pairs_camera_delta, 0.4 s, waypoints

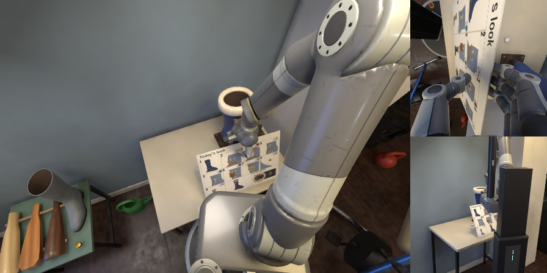R 164 52 849, 0 52 85, -36 -80 48, 38, tips 0 -29 176, 30 32 177, 0 32 177, -30 27 178. Base. Head 5 59. Camera 1005, 0 -52 -86

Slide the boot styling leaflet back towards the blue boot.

position x=+0 y=+0 z=+0 grip=-3 thumb thumb_x=+0 thumb_y=-1 thumb_z=+0 index index_x=+0 index_y=-3 index_z=+1 middle middle_x=+0 middle_y=-4 middle_z=+1 ring ring_x=+0 ring_y=+1 ring_z=+0 | base forward=+0 left=+0 turn_left=+0.0
